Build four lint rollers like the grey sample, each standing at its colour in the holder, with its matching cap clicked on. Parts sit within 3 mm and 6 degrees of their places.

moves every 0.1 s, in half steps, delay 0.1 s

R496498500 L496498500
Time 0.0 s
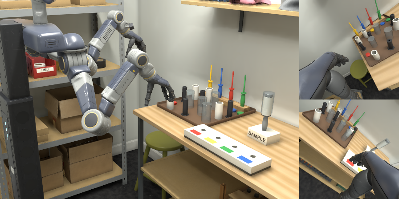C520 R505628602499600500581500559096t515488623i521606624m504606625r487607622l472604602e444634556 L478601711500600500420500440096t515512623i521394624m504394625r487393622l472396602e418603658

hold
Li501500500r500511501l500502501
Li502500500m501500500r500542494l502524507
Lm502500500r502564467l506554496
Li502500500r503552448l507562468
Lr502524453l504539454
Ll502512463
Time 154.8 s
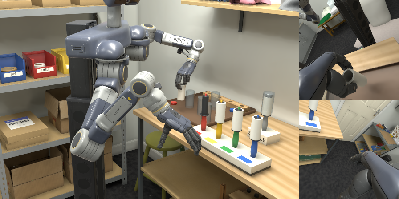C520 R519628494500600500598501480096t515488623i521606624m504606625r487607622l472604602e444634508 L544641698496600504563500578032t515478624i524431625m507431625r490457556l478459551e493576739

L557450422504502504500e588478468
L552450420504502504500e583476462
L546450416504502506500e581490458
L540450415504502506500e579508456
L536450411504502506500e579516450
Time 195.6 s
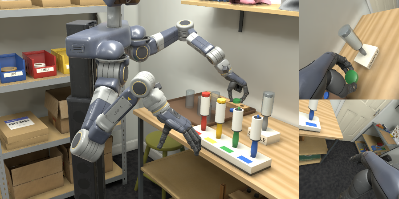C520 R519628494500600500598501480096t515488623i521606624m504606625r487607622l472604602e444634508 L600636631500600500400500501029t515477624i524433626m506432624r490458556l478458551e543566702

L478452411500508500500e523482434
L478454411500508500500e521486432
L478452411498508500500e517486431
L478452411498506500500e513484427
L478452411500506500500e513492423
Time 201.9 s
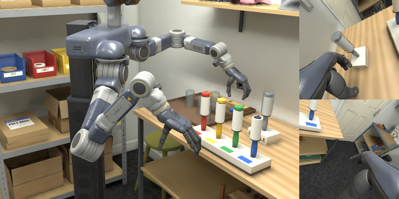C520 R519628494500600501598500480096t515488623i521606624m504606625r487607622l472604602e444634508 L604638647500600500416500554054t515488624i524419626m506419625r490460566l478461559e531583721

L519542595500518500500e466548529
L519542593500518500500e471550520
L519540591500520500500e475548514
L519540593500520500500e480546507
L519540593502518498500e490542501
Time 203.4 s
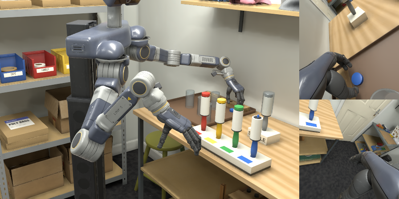C520 R519628494500600500598500480096t515488623i521606624m504606625r487607622l472604602e444634508 L616669704500600500440500580054t515488624i524419626m506419625r490460566l478461559e528607720

L498498500
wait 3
L498498498
L498498496
L498498498
hold
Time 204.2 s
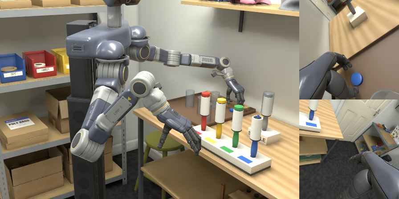C520 R519628494500600500598501480096t515488623i521606624m504606625r487607622l472604602e444634508 L616669704500600500440500580054t515488624i524419626m506419625r490460566l478461559e528608720

hold
L498512500t500496500i500504500m500504500
L498526500t500495500i500505500m500505500
L498532500t500495500i500505500m500505500
L498528500t500496500i500505500m500505500
L498518500t500496500i500505500m500505500
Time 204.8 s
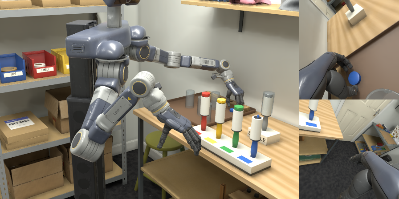C520 R519628494500600500598500480096t515488623i521606624m504606625r487607622l472604602e444634508 L616674704500600500440500580045t515484624i524423626m506423625r490460566l478461559e528610718

L500506500500500500500i500506500m500505500
L498502500t500496500i500506500m500505500
Lt499496500i500506500m500505500
Li500503500m500505500
Lt500499500m500501500
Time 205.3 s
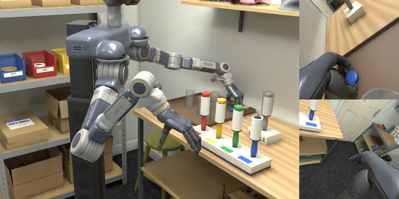C520 R519628494500600500598500480096t515488623i521606624m504606625r487607622l472604602e444634508 L617677704500600500440500580034t515480624i524431626m506431626r490460566l478461559e529611717

L498500500t501488498i499506498m500505498r500500499l501500499
Lt502477494i498511497m500509496r500500497l501500497
Lt503470491i498514496m499513495
Lr500500497
L498486500i498515496m499514495r500500497l500500498
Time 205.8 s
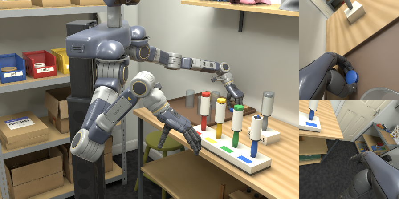C520 R519628494500600500598501480096t515488623i521606624m504606625r487607622l472604602e444634508 L617677704500600500440500580030t515477624i524432625m506432625r490460563l479461557e529611717

L498466498m500514495l501499498e497480512
L497444484r500500497l501499498e491474519
L493428458r500499497l500499498e488470523
L491426434e489468521
L488436417t503471491r500499498l500500498e497474512
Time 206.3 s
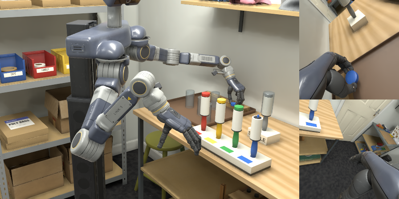C520 R519628494500600500598501480096t515488623i521606624m504606625r487607622l472604602e444634508 L616664698500600500440500580030t515477624i524433625m506432625r490460559l479459553e527606721

L489442407e500474506
L489444407r500499498l500499498e508468501
L489444407
L489442407
L489442407r499498499
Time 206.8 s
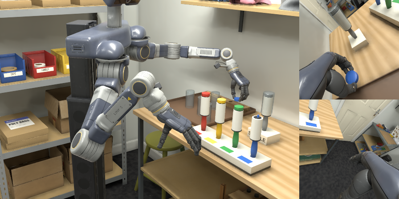C520 R519628494500600500598501480096t515488623i521606624m504606625r487607622l472604602e444634508 L614648672500600501440500580030t515477624i524433625m506432625r490459556l478458551e528598723

L487444407e529464480
L487444407e530458476
L487444407e534458469
L489446407e537460461
L489448405e535460457
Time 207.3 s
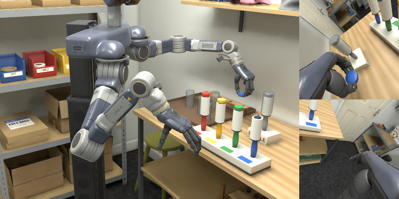C520 R519628494500600500598500480096t515488623i521606624m504606625r487607622l472604602e444634508 L611633646500600500440500580030t515477624i524433625m506432625r490457556l478458551e535587717

L489448405
L487450405
L487454403e536464439
L487460401e533466435
L489466401e531472430
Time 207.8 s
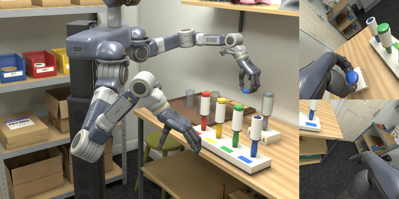C520 R519628494500600500598501480096t515488623i521606624m504606625r487607622l472604602e444634507 L608620619500600500440500580030t515477624i524433625m506432625r490457556l478458551e545577703

L489474399e529478424
L487478397e526484418
L486480395e522486412
L486482395e515486409
L488480395
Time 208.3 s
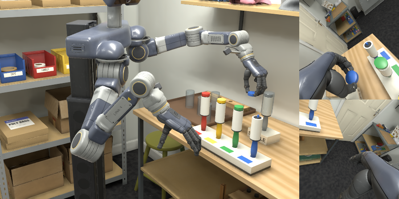C520 R519628494500600500598501480096t515488623i521606624m504606625r487607622l472604602e444634508 L605613589500600500440499580030t515477624i524433625m506432625r490457556l478458551e553570682

L489482397
L487484399
L488490411e491498406
L489500427e488500421
L492510450
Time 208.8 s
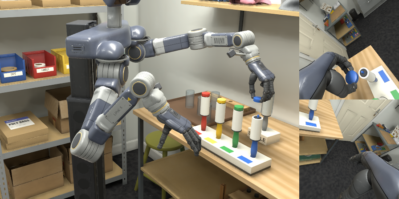C520 R519628494500600501598501480096t515488623i521606624m504606625r487607622l472604602e444634508 L602610561500600501440499580030t515477624i524433625m506432625r490457556l478458551e553569654

L496520478
L498518496
L498508502
hold
hold
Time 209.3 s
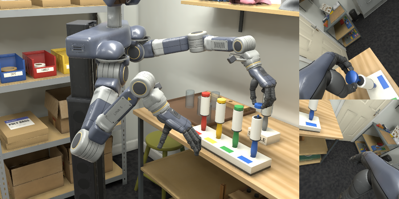C520 R519628494500600500598501480096t515488623i521606624m504606625r487607622l472604602e444634508 L602614556500600500440500580030t515477624i524433625m506432625r490457556l478458551e552571647

hold
hold
L498498506
hold
hold
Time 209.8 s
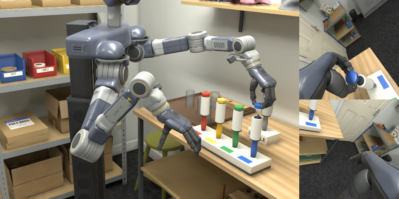C520 R519628494500600501598501480096t515488623i521606624m504606625r487607622l472604602e444634508 L602614556500600500440500580030t515477624i524433625m506432625r490457556l478458551e552571648

hold
L496512502t505464486i497520493m500517493
L496526502t505462485i497521493m500518493
L498532504
L498528504t504462485
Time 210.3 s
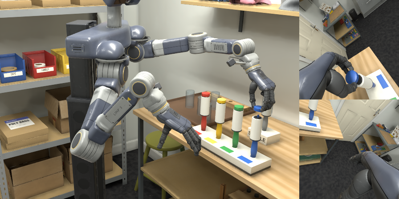C520 R519628494500600501598500480096t515488623i521606624m504606625r487607622l472604602e444634508 L602618556500600500440500580029t516477624i525433625m506432625r490457556l478458551e553572648

L498524502
L498520502
L496518502
L496520504e500504502
L498518504
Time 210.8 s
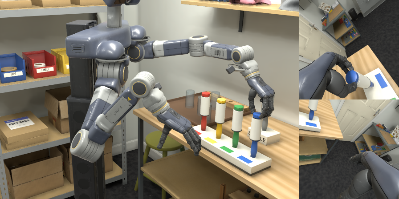C520 R519628494500600501598500480096t515488623i521606624m504606625r487607622l472604602e444634508 L602624556500600500440500580028t515476624i525433625m506432625r490457556l478458551e553576649

L500518504
L500518504
hold
L498512504
L498508504
hold
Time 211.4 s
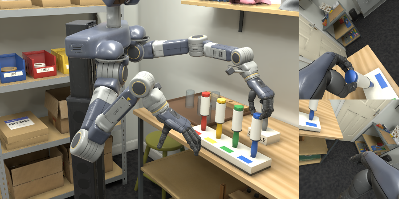C520 R519628494500600500598500480096t515488623i521606624m504606625r487607622l472604602e444634508 L602625556500600500440501580027t516476624i525434625m506432625r490457556l478458551e553576649

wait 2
L498506504t502480495i498510497m500510497
Lt500499500i500501500m500501500
Lt500501500i500499500m500499500
L498504502t500502500i500497500m500497500
L498500502t500503500i500496500m500496500
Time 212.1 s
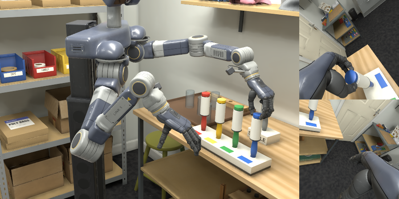C520 R519628494500600501598500480096t515488623i521606624m504606625r487607622l472604602e444634508 L602625556500600500440500580031t515478624i525433625m506432626r490457556l478458551e553576649

L498492504t500507500i500491500m500492500r500501502l500501501
L498476504t500514500i499484500m500485500r501503503l501503503
L497460510t500514500i499484500m500485500r500502506l500501504
L488446533r500501504l500501503
L482440559r500500503l500499504e504464560
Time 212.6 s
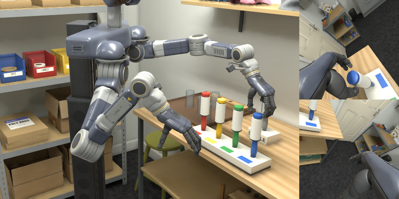C520 R519628494500600501598500480096t515488623i521606624m504606625r487607622l472604602e444634508 L602621557500600500440500580058t515490624i524417626m506417626r490460559l478460554e553574650

L478462584t500501500r500500502l501501504e502468588
L473490600r500500502l501501504e499482604
L471508604r500500502e494494607
L471516604r500500502e487500603
L471522602r500500502e481506600
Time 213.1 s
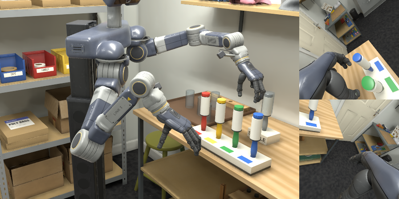C520 R519628494500600501598500480096t515488623i521606624m504606625r487607622l472604602e444634508 L596614579501600500440501580067t515494624i524413626m506412626r490460563l479461559e553567675

L471528600r500500502e475510596
L471532602e469516592
L471532602e461520593
L471534600e456522585
L473534598e450522582
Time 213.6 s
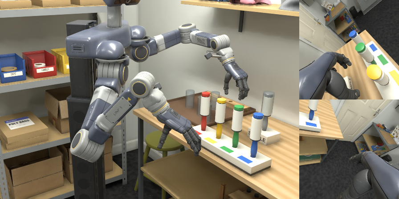C520 R519628494500600501598501480096t515488623i521606624m504606625r487607622l472604602e444634508 L588622607501600500440500580067t515494624i524413626m506412626r490460566l479461559e545570702

L473536598e443526578
L473536598e437530575
L473536598e433528567
L473536598e426532563
L473536598e424538556
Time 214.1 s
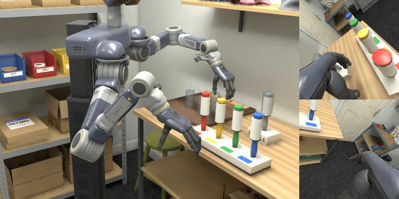C520 R519628494500600501598500480096t515488623i521606624m504606625r487607622l472604602e444634508 L581632634501600500440501580067t515494624i524413626m506412626r490460566l479461559e528577724

L473536596e421536548
L473536596e419532542
L475536592e418532534
L479538574e437532521
L486538551e455528513
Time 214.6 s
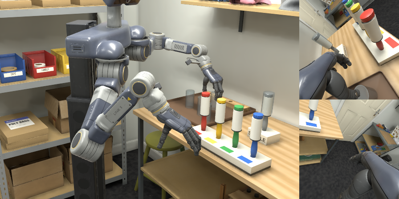C520 R519628494500600500598500480096t515488623i521606624m504606625r487607622l472604602e444634508 L574642661500600500440501580067t515494624i524413626m506412626r490460566l479461559e504587737

L492534529e480520503
L497526512
L498514504
L498504500
hold
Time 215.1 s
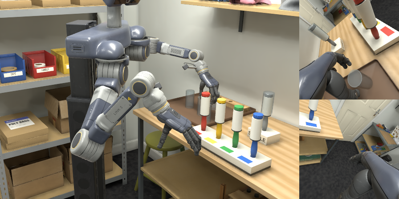C520 R519628494500600500598501480096t515488623i521606624m504606625r487607622l472604602e444634508 L572650668500600500440500580067t515494624i524413626m506412626r490460566l479461559e498593739

hold
hold
hold
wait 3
L500512498t500494500i500505500m500505500
L500524498
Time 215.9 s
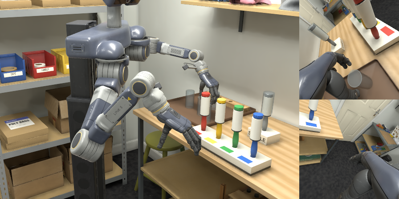C520 R519628494500600500598500480096t515488623i521606624m504606625r487607622l472604602e444634508 L572650668500600500440500580066t515494624i524413626m506412626r490460566l479461559e498592739

L498534500m500505500
L498538500t500495500i500505500m500505500
L498536500i500505500m500505500e502514498
L498528500t500496500i500505500m500505500
L498518500t500496500i500505500m500505500
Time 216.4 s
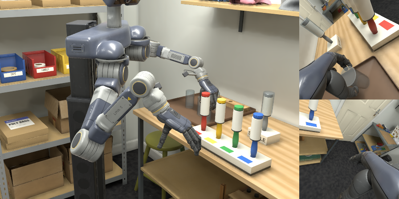C520 R519628494500600500598500480096t515488623i521606624m504606625r487607622l472604602e444634508 L572660668500600500440500580050t515486624i524421626m506421626r490460566l479461559e499597738

L498508500t500496500i500505500m500506500
Lt500501500i500505500m500506500
Lt500496500i499502500m500502499
Lt500488498i499504499m500504498r500500498l500499498
Lt501480497i499506499m500505498r500500497l501500497
